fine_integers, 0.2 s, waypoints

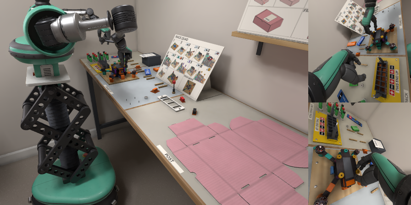R 420 76 93, 0 0 -100, 60 80 0, 21, tips 15 29 124, 23 65 125, 6 65 125, -10 40 66, -22 39 59. L 384 354 185, 1 0 -100, -64 77 -1, 21, tips 15 -22 125, 15 -72 125, 6 -44 75, -10 -40 66, -21 -39 60. Base. Camera 2 -1163 494, 40 79 -47, 89 -46 -1
41964,7621,9326,9907,29766,30,2081,1490,2898,12441,2349,6490,12532,602,6469,12547,-994,4047,6630,-2161,3937,5921,38396,35357,18515,-10585,29538,-65,2125,1543,-2164,12474,1488,-7214,12533,626,-4365,7456,-1001,-4005,6597,-2113,-3887,5970,0,0,0

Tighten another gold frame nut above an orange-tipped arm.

42026,7612,9298,7069,30565,37,2070,1499,2953,12452,2344,6487,12533,599,6477,12544,-996,4051,6647,-2099,3940,5848,38378,35358,18509,-10585,29539,-64,2074,1554,-2164,12476,1509,-7189,12529,542,-4381,7523,-1008,-4012,6650,-2084,-3886,5967,8,7,1
